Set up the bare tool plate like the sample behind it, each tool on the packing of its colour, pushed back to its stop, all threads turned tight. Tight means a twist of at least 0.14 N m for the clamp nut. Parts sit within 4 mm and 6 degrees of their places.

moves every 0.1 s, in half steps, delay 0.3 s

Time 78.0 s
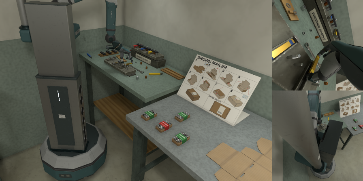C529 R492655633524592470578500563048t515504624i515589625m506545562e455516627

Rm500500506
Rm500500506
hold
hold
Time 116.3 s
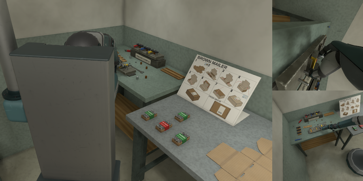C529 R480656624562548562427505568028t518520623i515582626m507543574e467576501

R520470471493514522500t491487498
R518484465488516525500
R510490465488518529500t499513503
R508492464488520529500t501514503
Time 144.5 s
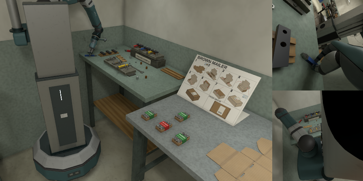C529 R407665698467594500489496401001t514534624i516556625m507544572e399542683

Ri501494498m500500497
Rm500500497
Rm500500497
hold
Rm500500497
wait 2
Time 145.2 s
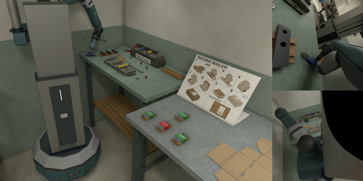C529 R407665698467594500489496401001t515534624i516557625m507544566e399542683

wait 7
R500500500500498504500t501503499i501497499
R502500500501494508500t499500500i500499500
R504502500501490512500t500498500i500502500
R504502502501488514500t500497500i500503500
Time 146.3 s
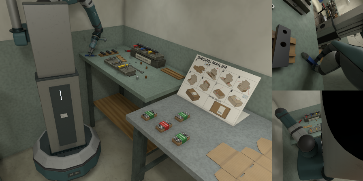C529 R407665698467594500489496401001t515534624i516557625m507544564e399542683

R504502502501488516500
R504502500501490514500t500499500i499502500
R502500500499492510500t500501500
R500500500500496506500
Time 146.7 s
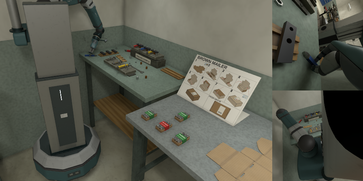C529 R407665699458591498497496400005t515531624i516559625m507544564e400545683

R500502502500498504500t500501500i500502500m500500502
Rt501499500m500500504
R500500500i500502500
Rt501498501
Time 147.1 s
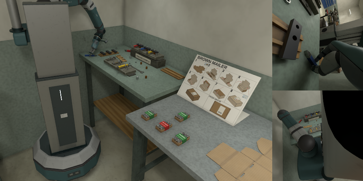C529 R407665699452588496502496400005t515532624i516560625m507544564e401547683

Rt501503501i500496500m499500507
hold
Rt500504500i500495500
R500502500500500500500t501506500i501495500m500500502
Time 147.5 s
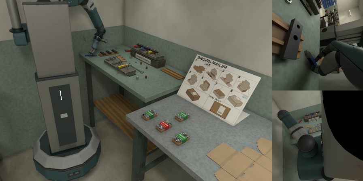C529 R407665699452587495503496400007t515531624i516563625m507544568e401548683

Rt501502500i500498500
Rt502506498i501494498m500500499
Rt503512495i502489495m500500497
Rt503516494i503485494
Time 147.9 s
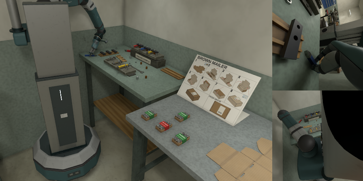C529 R408665699452587495503496400002t514534625i516558626m506544574e401548683

R498500500m500500497
Rt502511497i501491497m500500497
Rt501509498i500492498m500500497
Rt501507498i500495498m500500497
Ri501494498m500500497
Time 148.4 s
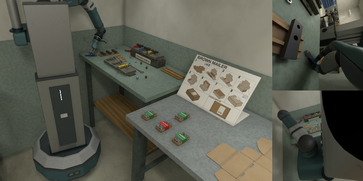C529 R408665699452587495503496400000t515535624i517557625m506544571e401548683

Rm500500497
Rm500500497
R500498498
R500490498
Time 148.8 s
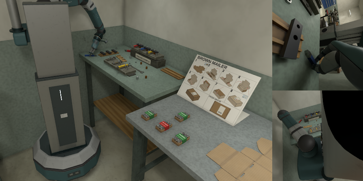C529 R407665699452587495503496400001t514535624i516558625m506544567e401548683

R500478500t502506498m500501499
R500460500
R500444502
R500436500t501508498i501492497m500500499
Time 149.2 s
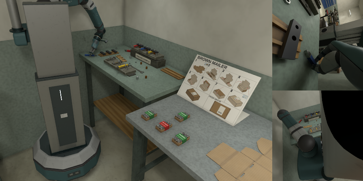C529 R407664698452587495503496400001t515535624i516558625m506544565e401547683

R500434500t500510498i501490497
R500442500t501511497i502489496
R500452500t501513496i502488496m500500499
R500466500t501515495i502486495
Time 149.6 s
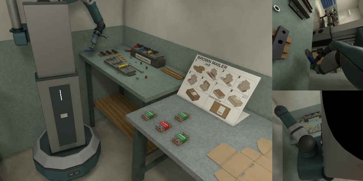C529 R408652699452588496503496400001t516535624i516557625m506545564e401538681

R500478500i502485494
R500490500
Rt502515495
hold
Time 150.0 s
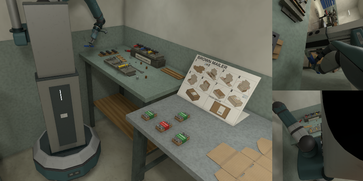C529 R408643699452588496503496400000t515536624i516557625m506545563e400529679

hold
B499500500
B494500500
B487500501
B480500502
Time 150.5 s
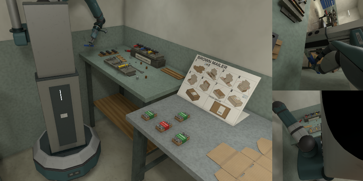C529 R408642699452587495503496400000t515535624i516557625m506545563e399528679

B474500502
B468500502
B462500503
B456500504
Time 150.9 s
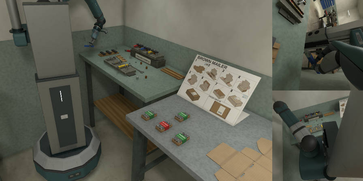C529 R409642694452587495503496400000t515535624i516557625m506545563e401528675

B450500504
B445500504
B442500505
B438500505
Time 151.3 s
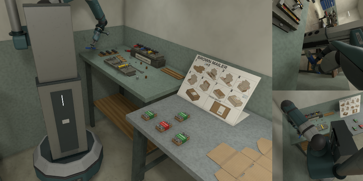C529 R415642681452587495504496400000t515535624i516557625m506545563e407528661

B434499505
B431499506
B429500504
B428500503
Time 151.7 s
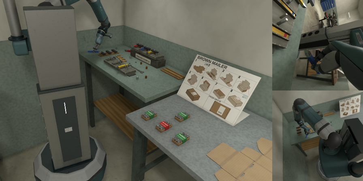C529 R425642659452587494505496400000t515535624i516557625m506545563e417528639

B427500505
B426499507
B426499506
B426499505
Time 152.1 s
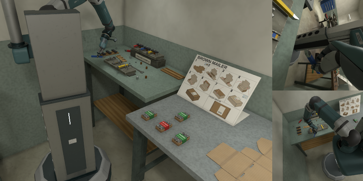C529 R437642632452587494506496400000t515535624i516557625m506545563e429528612

B428500503
B430500504
B433500505
B436500506
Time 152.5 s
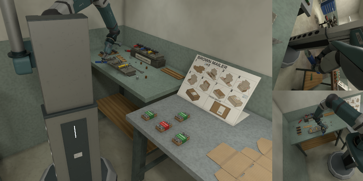C529 R449642604452587493508496400000t515535624i516557625m506545563e442528585

B440500505
B444500504
B449500504
B454500504
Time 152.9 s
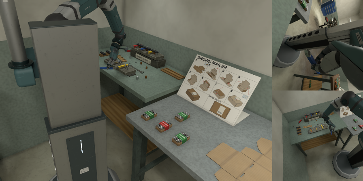C529 R462642579452587492509496401000t515535624i516557625m506545563e455528559

B460500504
B466500503
B472500502
B479500501
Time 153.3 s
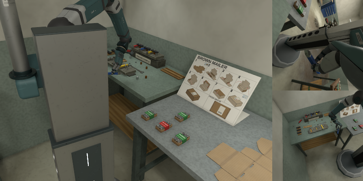C529 R471642560452587492511496401000t515535624i516557625m506545563e465528540

B485500501
B492500501
B497500497
B498500487
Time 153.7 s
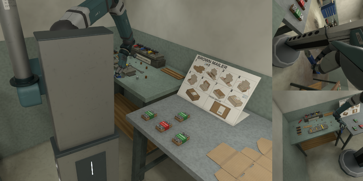C529 R477642549452587491511496401000t515535624i516557625m506545563e470528529

Rt501515495 B496500473
R502498498 B494500458
R504498498 B492500445
B491500436
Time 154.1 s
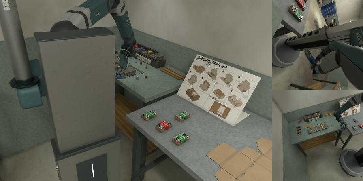C529 R479642547452587492510496401000t515535624i516557625m506545563e472528527

R502500498 B490500430
B489501427
B489501426
B490500430
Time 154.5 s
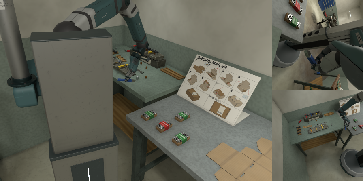C529 R496642538451587499495496400000t515535624i516557625m506545563e486528519

B491500436
B492500445
B493500457
B495500471
